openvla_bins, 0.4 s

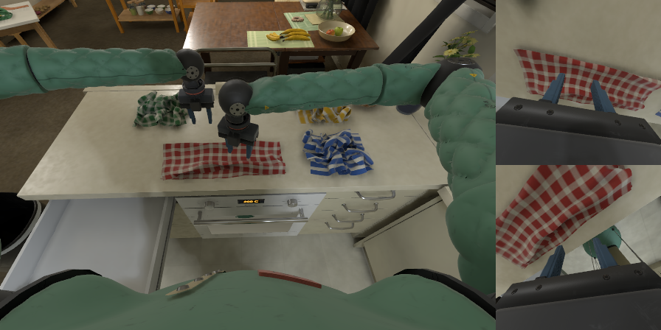R -27 -44 667, 0 57 82, 94 29 -20, 55. L -172 -169 758, 0 58 82, 100 -3 3, 50. Base. Head 0 55. Camera 1582, 0 -57 -82

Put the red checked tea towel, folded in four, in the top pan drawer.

112 139 140 128 102 92 111 145 139 138 128 128 128 116 128 128 128 128 128
